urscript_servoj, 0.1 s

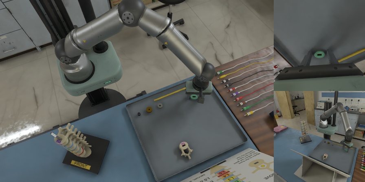R joints -66 50 -20 82 20 52 65, 405 485 17, -1 0 -100, -43 -90 1, 52. Torso joints 472. Base. Camera 732 115 904, -47 12 -87, 37 92 -7
servoj([-1.1457, 0.8803, -0.3507, 1.4263, 0.3471, 0.9029, 1.1389])
rq_move(135)
set_torso([0.472])
set_base([0.000, 0.000, 0.0000])

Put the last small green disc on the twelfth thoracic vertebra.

servoj([-1.1443, 0.8796, -0.3506, 1.4277, 0.3471, 0.9022, 1.1371])
rq_move(228)
